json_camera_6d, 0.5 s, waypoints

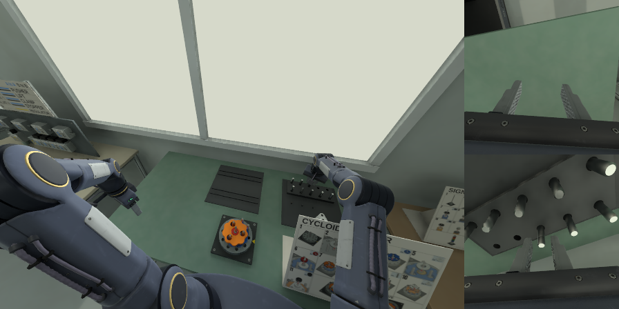R 453 155 883, 17 57 81, -81 -39 44, 28. L -406 221 633, 0 76 65, -87 -32 37, 60. Base. Camera 761, 0 -76 -65
{"right": {"position": [0.453, 0.155, 0.883], "rotation": [-0.565, 0.724, -0.395, -0.808, -0.389, 0.442], "gripper": 0.028}, "left": {"position": [-0.406, 0.221, 0.633], "rotation": [-0.494, 0.566, -0.660, -0.869, -0.324, 0.374], "gripper": 0.060}, "base": [0.000, 0.000, 0.000]}

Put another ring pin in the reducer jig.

{"right": {"position": [0.453, 0.157, 0.885], "rotation": [-0.565, 0.725, -0.394, -0.808, -0.389, 0.442], "gripper": 0.000}, "left": {"position": [-0.405, 0.220, 0.633], "rotation": [-0.494, 0.566, -0.660, -0.869, -0.324, 0.373], "gripper": 0.060}, "base": [0.000, 0.000, 0.001]}
